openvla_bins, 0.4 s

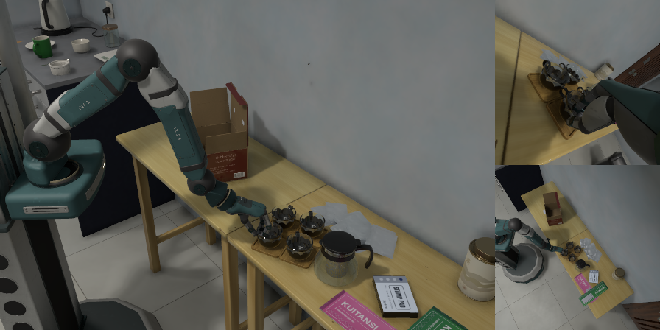R 31 194 1346, 20 83 52, 98 -13 -18, 2, tips 16 37 124, 22 52 126, 4 54 125. Base. Camera 923, -1 -85 -53

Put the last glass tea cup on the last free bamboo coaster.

128 128 128 128 128 128 73 127 119 128 128 141 128 128 137 128 128 128 128
